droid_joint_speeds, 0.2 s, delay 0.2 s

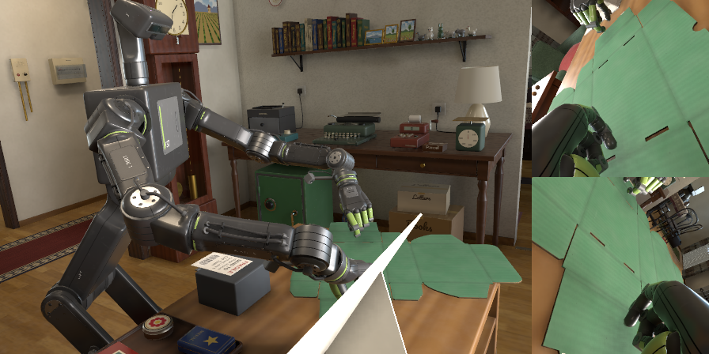R joints 46 51 -45 55 107 -60 -94, 573 -399 12, 30 -1 -95, 35 93 10, 26, tips 16 18 106, 16 75 107, 6 43 74, -10 40 66, -21 39 60. L joints 58 9 -59 52 81 -56 -60, 594 -18 13, 16 -7 -99, -13 99 -9, 26, tips 16 -18 106, 16 -75 108, 6 -44 74, -10 -40 66, -22 -39 59. Torso joints 420. Base. Camera 518 -1173 490, -13 96 -25, 99 12 -7

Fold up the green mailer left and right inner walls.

[-0.01, -0.02, 0.01, -0.03, 0.00, 0.00, -0.03, 0.73, 0.000, 0.000, 0.000, 0.000, 0.000, 0.000, 0.000, 0.000, 0.000, 0.000, 0.000, 0.000, 0.000, 0.000, 0.000, 0.00, -0.02, 0.00, -0.03, 0.00, 0.01, -0.02, 0.73, 0.000, 0.000, 0.000, 0.000, 0.000, 0.000, 0.000, 0.000, 0.000, 0.000, 0.000, 0.000, 0.000, 0.000, 0.000, 0.000, 0.000, 0.000, 0.00]
